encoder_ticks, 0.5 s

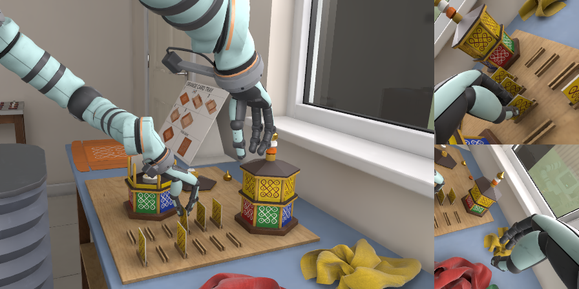R joints 67 95 -68 124 89 -49 42, 452 -291 270, 0 0 -100, 90 43 0, 23, tips 13 21 105, 18 57 105, 3 57 105. L joints 52 19 -71 93 43 -99 113, 453 -19 56, 0 0 -100, -100 0 0, 0, tips 13 -30 105, 18 -42 105, 4 -43 106. Torso joints 275. Base. Camera 172 -770 415, 41 88 -25, 91 -42 3
2805,3124,1280,3456,3064,1488,2526,23,13,21,105,18,57,105,3,57,105,2645,2261,1242,3106,2541,924,3337,0,13,-30,105,18,-42,105,4,-43,106,275,0,0,2048

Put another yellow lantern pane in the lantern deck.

2804,3123,1280,3455,3062,1487,2528,23,13,21,104,18,58,105,3,58,105,2690,2320,1253,3184,2600,952,3244,0,14,-42,100,17,-35,102,4,-38,103,275,0,0,2048
